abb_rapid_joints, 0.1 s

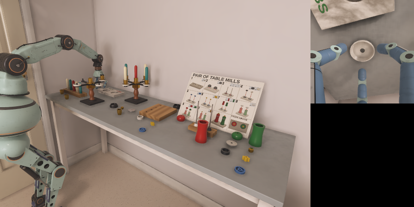R joints -12 59 53 -2 60 -124, 636 145 35, 1 -1 -100, -73 68 -1, 62, tips 0 -40 146, 33 19 146, -34 19 146. Torso joints 266. Base. Camera -345 -1303 475, 73 59 -33, 63 -77 3
MoveAbsJ [-12.5,58.6,52.6,-2.5,60.4,-123.7], vmax, fine, tool0;
g_MoveTo 62.3;
Set_thumb [0.0,-40.1,146.4];
Set_index [33.2,19.5,146.5];
Set_middle [-33.7,19.3,146.1];
Set_torso [266.1];
Set_base [0.0,0.0,0.0];

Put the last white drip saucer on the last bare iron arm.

MoveAbsJ [-12.4,60.2,52.4,-2.5,59.1,-123.7], vmax, fine, tool0;
g_MoveTo 59.3;
Set_thumb [0.0,-41.1,146.4];
Set_index [35.2,20.5,146.5];
Set_middle [-35.7,20.3,146.1];
Set_base [0.0,0.1,0.0];
